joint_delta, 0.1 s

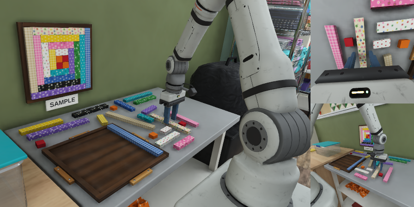R joints 23 29 119 0 32 -26, 477 -177 29, 0 0 -100, -7 100 0, 40. Torso joints 443. Base. Camera -43 513 434, 61 -70 -37, -72 -69 9

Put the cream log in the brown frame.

R500506502500492500482 B500500500
